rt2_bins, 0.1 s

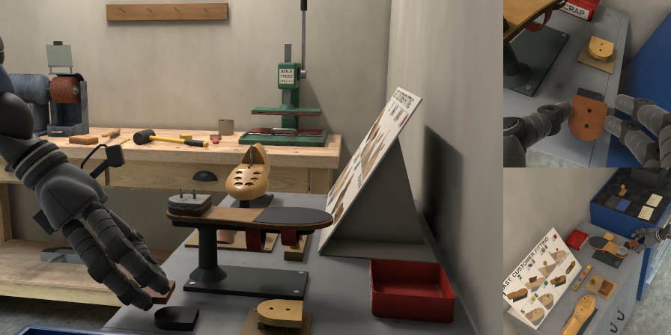R 764 -222 53, 68 -12 -72, 2 -98 18, 46, tips 0 -30 176, 15 43 178, -15 32 179. Base. Camera 867 -844 316, 3 98 -19, 100 -3 1

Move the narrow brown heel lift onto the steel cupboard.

0 133 127 126 128 128 128 203 128 128 128 128 128 128 128 128 128 128 128 128
